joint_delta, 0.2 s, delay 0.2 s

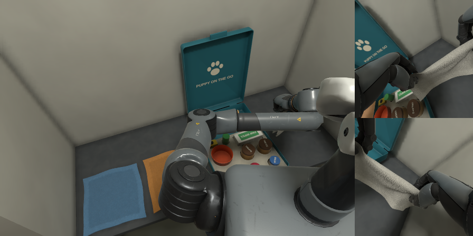R joints 20 39 -6 101 47 -77 -5, 615 -306 181, -1 0 -100, 91 41 -1, 1, tips 17 41 122, 25 59 124, 6 58 123, -14 42 57. L joints 67 11 -73 90 30 -99 111, 547 -138 196, 4 -10 -99, -91 -41 1, 0, tips 18 -43 121, 25 -61 124, 6 -58 123, -14 -42 56. Torso joints 702. Base. Camera -96 179 930, 64 13 -76, 9 -99 -9

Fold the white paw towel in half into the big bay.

R507491486527480482537499t502518493i499489496m500492497r500500500 L500544505557515485504499t502485493i499512496m500509496r500500500 B500500500
